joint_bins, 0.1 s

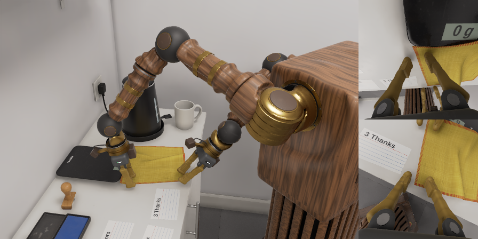R joints 80 -19 63 88 35 47 -102, 328 274 755, 34 57 -75, 86 -51 0, 32. L joints 112 7 -33 91 52 -47 -7, 412 423 753, -11 -18 -98, 86 -50 0, 30. Torso joints 334. Camera -389 796 1503, 70 -49 -52, -58 -82 0

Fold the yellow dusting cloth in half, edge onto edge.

126 129 129 127 128 128 125 82 127 128 128 127 128 128 128 77 127
